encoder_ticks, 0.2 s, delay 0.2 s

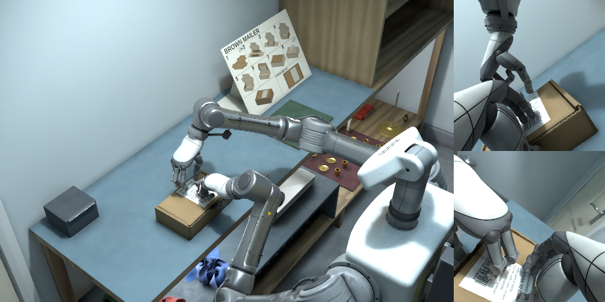R joints 71 29 -42 75 89 -80 -34, 724 -21 96, 0 0 -100, 6 100 0, 35, tips 14 26 134, 26 76 135, 7 76 135, -11 43 69. L joints 43 7 -46 109 -11 -101 56, 635 -23 69, 31 1 -95, -95 -2 -31, 44, tips 14 -21 134, 25 -80 135, 7 -81 135, -11 -43 71. Torso joints 620. Base. Camera -194 887 1289, 49 -59 -64, -78 -63 -2
2851,2375,1568,2901,3060,1141,1658,35,14,26,134,26,76,135,7,76,135,-11,43,69,2533,2125,1526,3293,1925,899,2684,44,14,-21,134,25,-80,135,7,-81,135,-11,-43,71,620,0,0,2048

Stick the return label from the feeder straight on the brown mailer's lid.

2859,2349,1564,2827,3056,1148,1606,37,14,25,134,26,77,135,7,77,135,-11,43,71,2531,2125,1527,3285,1933,902,2684,43,14,-21,134,26,-80,135,7,-80,135,-11,-44,71,620,0,0,2048
